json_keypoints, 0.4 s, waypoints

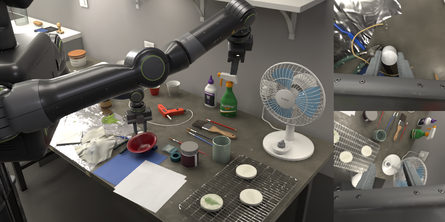R 678 148 502, 5 50 -87, 15 85 50, 55. L 339 514 27, 1 0 -100, 97 23 1, 30. Camera 462 -904 945, 0 87 -50, 100 -3 -5
{"right": {"points": [673.0, 89.0, 605.7, 672.8, 116.6, 483.1, 684.2, 180.4, 520.2]}, "left": {"points": [338.0, 513.1, 147.5, 363.3, 519.4, 27.7, 314.2, 507.8, 27.3]}}

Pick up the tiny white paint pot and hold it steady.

{"right": {"points": [649.5, 55.8, 538.7, 679.2, 92.4, 422.2, 673.0, 154.0, 463.8]}, "left": {"points": [353.5, 501.2, 239.5, 363.9, 504.8, 119.6, 344.6, 499.5, 119.4]}}
